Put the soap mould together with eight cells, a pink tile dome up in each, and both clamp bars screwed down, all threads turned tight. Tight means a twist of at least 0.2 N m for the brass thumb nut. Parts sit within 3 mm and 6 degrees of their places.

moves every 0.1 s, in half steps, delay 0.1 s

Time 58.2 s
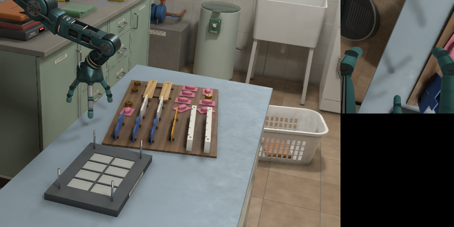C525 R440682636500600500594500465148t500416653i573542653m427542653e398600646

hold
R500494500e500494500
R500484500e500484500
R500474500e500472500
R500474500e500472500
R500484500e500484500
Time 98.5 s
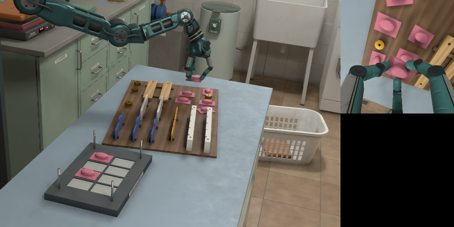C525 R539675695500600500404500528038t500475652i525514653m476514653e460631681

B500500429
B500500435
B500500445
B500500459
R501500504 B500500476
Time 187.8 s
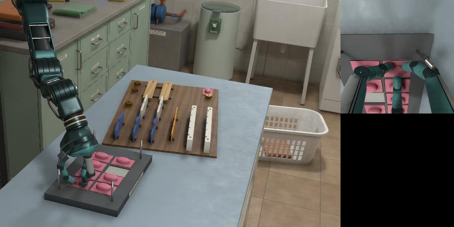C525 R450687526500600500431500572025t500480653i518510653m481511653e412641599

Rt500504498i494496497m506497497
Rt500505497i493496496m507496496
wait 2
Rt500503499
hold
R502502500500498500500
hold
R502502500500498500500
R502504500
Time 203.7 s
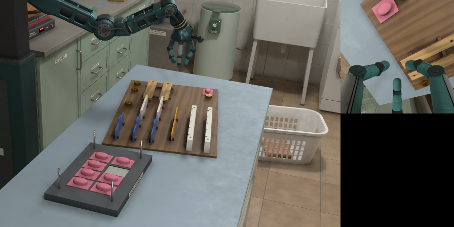C525 R521668723500600500409500459039t500473653i524514652m476514653e444634713

B504500466
R499500496 B505500459
B505500452
B506500445
R500500500 B507500438
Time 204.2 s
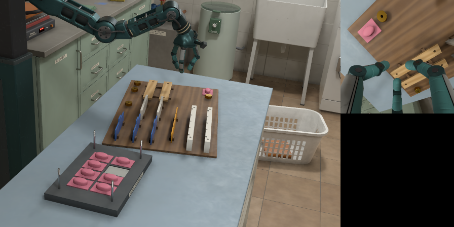C525 R525668702500600500404500472039t500473653i524514652m476514653e447634702

R501500497 B508499432
B508499427
B509499423
B509499420
B510499416
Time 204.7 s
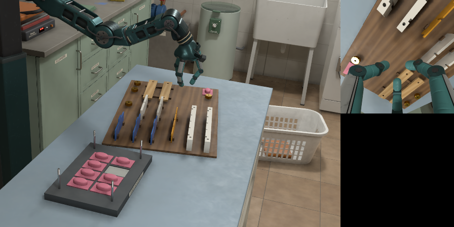C525 R524668668500600500400500495039t500473653i524514652m476514653e448634687

B510499414
R499500498 B510499413
B510499412
B510499413
B510499414
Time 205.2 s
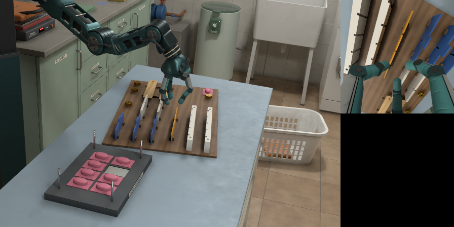C525 R511668624500600500403500526039t500473653i524514652m476514653e445634665

B509499416
B509499420
B509499424
B508499428
R501500503 B508499433
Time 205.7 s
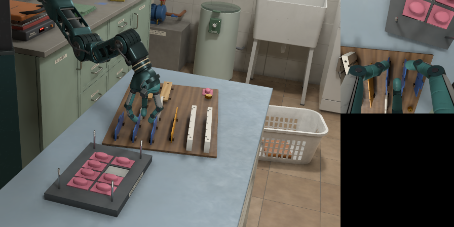C525 R484668584500600500416500555039t500473653i524514652m476514653e433634643

B507499440
B506499447
R502498500 B505499454
B504499461
B503500469
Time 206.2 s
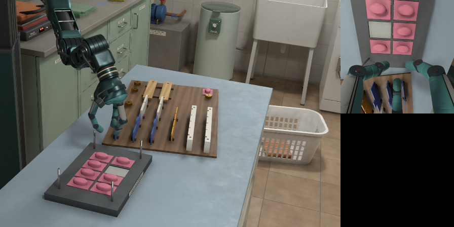C525 R464668567500600500428500569039t500473653i524514652m476514653e426634635

R502500502 B503500477
B502500485
R504500502
hold
hold
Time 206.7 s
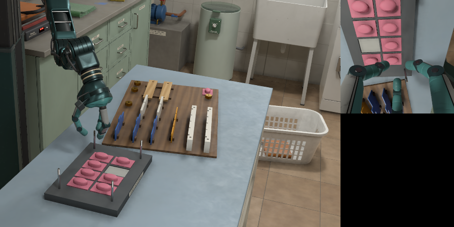C525 R455668561500600500433500574039t500473653i524514652m476514653e422634632

hold
R523490510500494500500t500501500i499499500m501499500
R550482523500486500500
R579480538498476500500
R596484549498470500500
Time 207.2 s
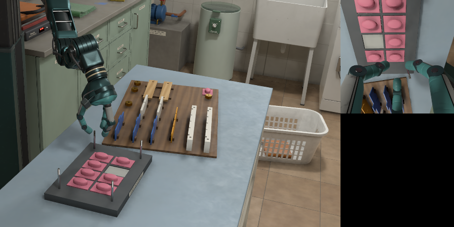C525 R460666563500600500430500571037t500474653i523514652m477513653e425633632

R605488556500468500500
R605492560500468500500
R600496566500468498500
R596498569500468498500
R593498573500468500500
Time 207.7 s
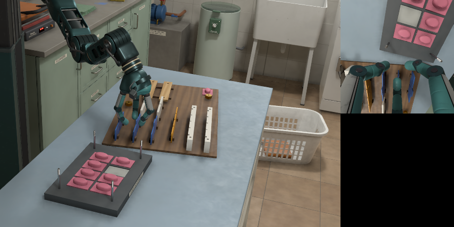C525 R488664579501600499412501547036t500474653i523513652m477513653e440631639

R593498577500468500500
R589500581500468498500
R587500583498468498500
R580500586498468498500
R578498590500468498500
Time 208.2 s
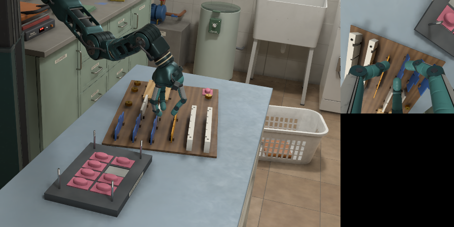C525 R509663597501600499403501522036t500474653i523513652m477513653e450631647

R575498594500468500500
R571498595500468500500
R567500599500468498500
R563500600500468498500
R558500604500468498500
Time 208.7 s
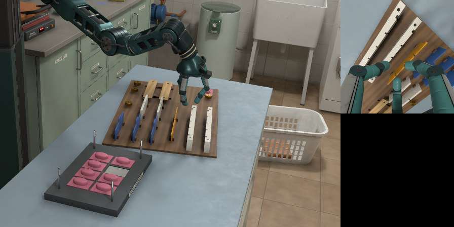C525 R528663621502600499400502493036t500474653i523513652m477513653e460629658

R556500606500466498500
R550500607500468500500
R548500609500468500500
R541500612500468498500
R537502612500468498500
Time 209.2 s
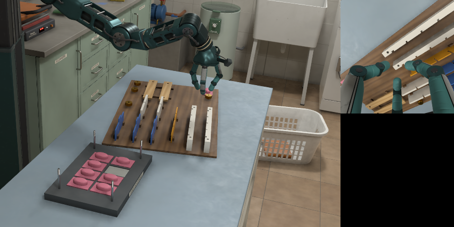C525 R542663649503600499406502465036t500474653i523513652m477513653e468628670

R533504616500468500500
R529506615500468500500
R523510617500468498500
R519514616500468498500
R515520616500468498500
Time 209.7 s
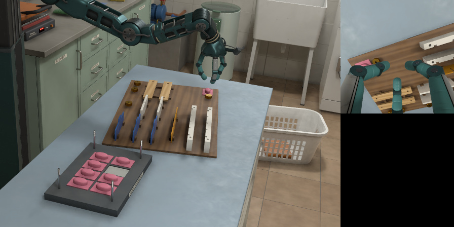C525 R551665679504600499420503440036t500474653i523513652m477513653e473628684

R511526614500470498500
R506542607500472500500
R503556599500474500500
R499564568500480498500
R499560536500490498500
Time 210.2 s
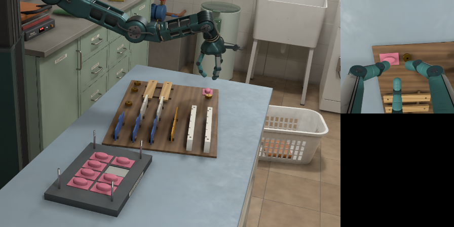C525 R553675709505600500441503420036t500474653i523513652m477513653e475630700

R499538510
hold
hold
hold
R500518500
